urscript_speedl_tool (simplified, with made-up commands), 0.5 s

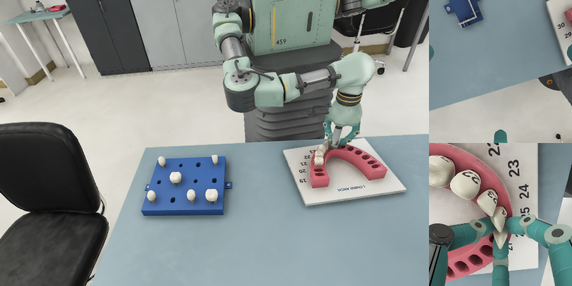R 305 561 593, -2 100 1, 55 0 83, 14, tips 0 -15 145, 13 7 145, -13 8 146. L 597 339 468, 0 100 0, -100 0 -9, 142, tips 0 82 147, 71 -41 147, -71 -41 147. Base. Camera 628, -9 65 75, 99 13 0

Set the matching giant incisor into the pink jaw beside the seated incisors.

right: speedl(in_tool([0.029, -0.020, -0.082, 0.00, 0.00, 0.00]), a=5)
right: rq_move(203)
right: set_thumb([0.000, -0.016, 0.002])
right: set_index([0.010, 0.006, 0.002])
right: set_middle([-0.013, 0.006, 0.002])
left: speedl(in_tool([0.000, 0.000, 0.000, 0.00, 0.00, 0.00]), a=5)
left: rq_move(0)
left: set_thumb([0.000, 0.000, 0.000])
left: set_index([0.000, 0.000, 0.000])
left: set_middle([0.000, 0.000, 0.000])
set_base([0.000, 0.000, 0.000])
